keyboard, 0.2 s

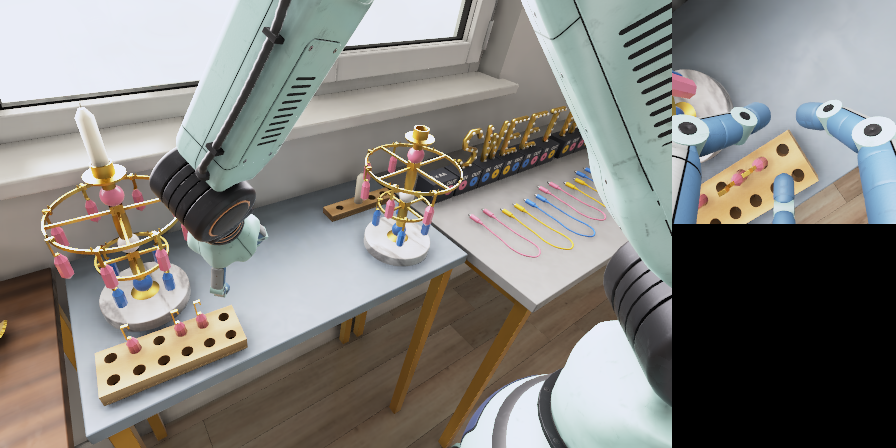R -134 419 448, -9 82 56, 80 39 -45, 49, tips 0 -20 147, 16 9 147, -51 30 147. Base. Camera 574, 4 62 78, 100 -7 0

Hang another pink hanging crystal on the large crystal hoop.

> a33 f14 s41 i1 q10 j2
